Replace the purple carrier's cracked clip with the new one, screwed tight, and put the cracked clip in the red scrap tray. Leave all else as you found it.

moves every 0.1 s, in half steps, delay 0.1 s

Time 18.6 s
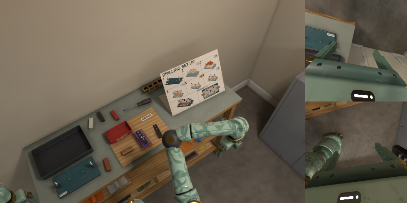C553 R580779378500600501583500555110e510744376 L340781313500600499417500444110e356744245

hold
L500498498 B501498500
B503493500
R502500500 B506486500
B508479500
B511473500
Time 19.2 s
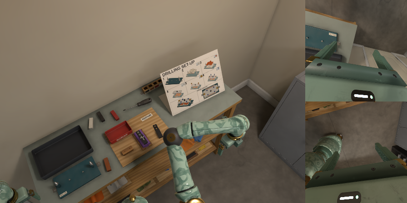C553 R582778381500600501583499555110e512744379 L342781317500600499417500444110e358744248

B513467500
L502500502 B516461500
B518456500
B519452499
B520449499
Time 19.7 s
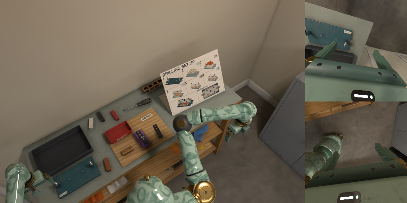C553 R595779400500600501583499555110e524744396 L355781336500600499417500445110e370744265

B522447500
B523445500
B523444500
B523443499
B522444499
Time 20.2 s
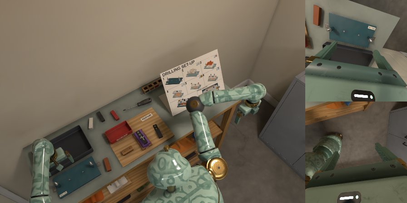C553 R614779427500600501583500555110e542744423 L373781363500600499417500445110e388744292

B521447500
B521449500
B520452500
B518456500
B515462500
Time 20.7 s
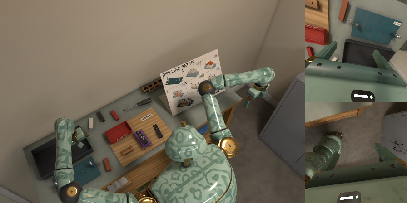C553 R631779453500600500583500555110e560744449 L391781389500600499417500445110e405744319

B513467499
B511473499
B509479500
B506486500
B503493500
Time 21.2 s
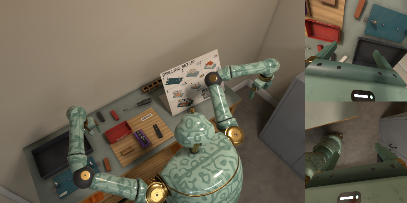C553 R641779467500600500583500555110e570744464 L400781403500600499417500445110e416744334

hold
hold
hold
hold
hold
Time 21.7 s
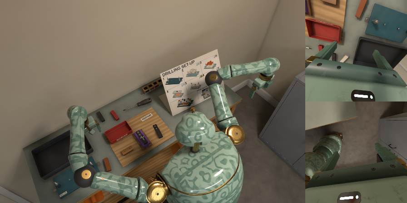C553 R641779467500600501583500555110e571744466 L401781404500600499417500445110e417744336

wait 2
E510504
E535513
E568526
E598538
E614544
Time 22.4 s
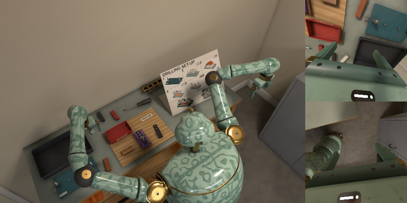C553 R641779467500600501583500555110e571744466 L401781404500600499417500445110e417744336

E612544
E593536
E560523
hold
hold
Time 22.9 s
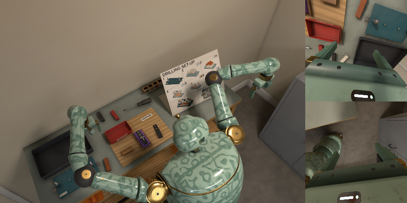C553 R641779467500600501583500555110e571744466 L401781404500600499417500445110e417744336

hold
hold
hold
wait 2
B503500500
B508500500
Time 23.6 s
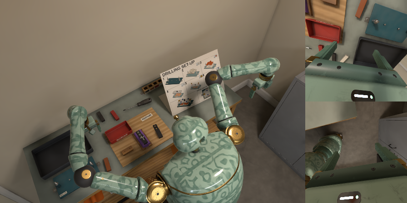C553 R641779467500600501583500555110e571744466 L401781404500600499417500445110e417744336

B512500500
B515500500
B517500500
B515500499
B512500499
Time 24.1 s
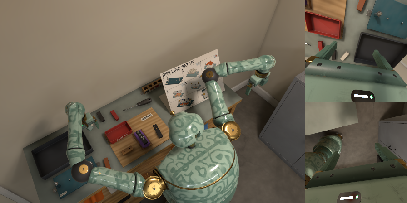C553 R637779474500600501583500555110e567744471 L396781410500600499417500445110e413744341

B507500500
hold
hold
hold
hold
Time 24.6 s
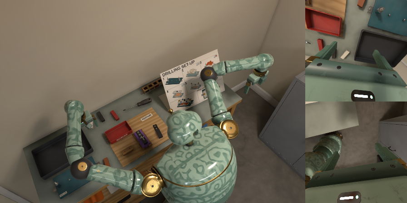C553 R636779475500600501584500555110e566744474 L395781412500600499417500445110e411744344

hold
L506494511514508503460
L511488526530516505460
L516482540545526509460
L521476550558532514481
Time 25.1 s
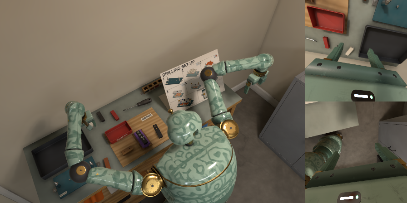C553 R636779476500600500584500555110e566744474 L397779416498599515412505453070e410746341

L522472554562532518500
L523468555563532522500
L523466555563530528500
L523466553563528531500
L523464550563526533500
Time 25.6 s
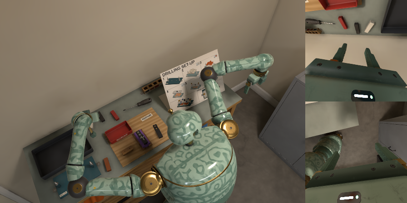C553 R636779476500600500584500555110e566744474 L403772432492573568401503485055e406759329

L523464550563522536500
L523462550563516539500e500530475
L523462547562512540500
L525464540557510539500
L526468536552508536500e494554523
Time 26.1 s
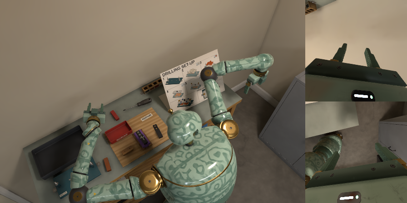C553 R636779476500600501584500555110e566744474 L408762445488521597404472494055e406769322

L522476526541504527500e494558525
L513486516528500517500e497546520
L507492507514500509500e498526510
hold
hold
